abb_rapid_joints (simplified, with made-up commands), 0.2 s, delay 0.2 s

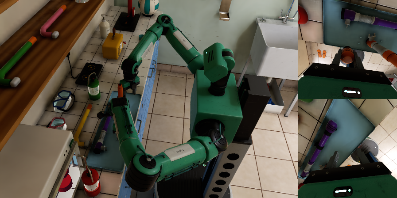R joints 123 37 -118 115 -69 73 -68, 508 -147 997, 1 1 -100, -69 -73 -2, 59. L joints 119 44 -109 117 109 -82 -112, 493 175 1020, 0 -1 -100, -2 -100 1, 36. Torso joints 572. Camera 304 951 2022, 6 -72 -69, -99 -12 5
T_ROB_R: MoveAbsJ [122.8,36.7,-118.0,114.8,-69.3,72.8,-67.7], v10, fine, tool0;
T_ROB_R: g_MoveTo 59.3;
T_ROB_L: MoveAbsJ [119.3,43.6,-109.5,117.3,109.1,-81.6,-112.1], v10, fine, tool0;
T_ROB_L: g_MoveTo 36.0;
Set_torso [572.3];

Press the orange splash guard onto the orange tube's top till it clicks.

T_ROB_L: MoveAbsJ [126.1,40.7,-104.5,110.2,118.4,-89.9,-114.7], v300, fine, tool0;
T_ROB_L: g_MoveTo 0.0;
